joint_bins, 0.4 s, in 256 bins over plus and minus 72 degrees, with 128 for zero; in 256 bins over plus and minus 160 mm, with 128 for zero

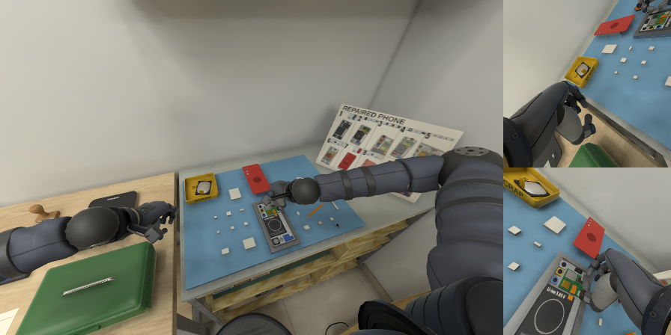R joints 88 58 -114 126 32 -60 87, 475 -200 921, 1 3 -100, 100 6 2, 2, tips 17 34 106, 18 59 108, 6 44 66, -10 41 59, -22 40 53. L joints 82 63 -99 133 46 -58 57, 440 168 969, 0 0 -100, -90 43 0, 6, tips 18 -32 106, 18 -61 108, 7 -43 74, -10 -40 66, -21 -39 59. Torso joints 740. Base. Camera 131 -20 1457, 71 -18 -68, -24 -97 0

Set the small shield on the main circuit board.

127 126 128 127 128 128 129 0 128 128 128 128 128 128 128 128 128 128 128 128 128 128 128 128 128 128 128 128 128 128 16 128 128 128 128 128 128 128 128 128 128 128 128 128 128 128 128 128 128 128
